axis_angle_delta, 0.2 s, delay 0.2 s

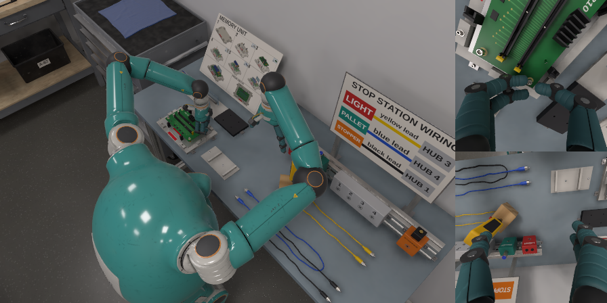R 439 19 260, 0 0 -100, 0 100 0, 126, tips 0 -75 146, 12 74 147, -12 74 147. L 380 348 37, 0 0 -100, 82 57 0, 9, tips 0 14 130, 12 -13 131, -12 -10 130. Base. Camera -109 -533 1206, 34 50 -80, 79 -61 -4

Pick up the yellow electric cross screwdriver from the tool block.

right position: 0.0 0.0 0.0
left position: 0.0 -0.1 0.2; rotation: 0.28 0.91 -0.31 0.1; gripper: 1.6; thumb: 0.0 0.3 -0.1; index: 0.0 -0.3 0.0; middle: 0.0 -0.6 0.1
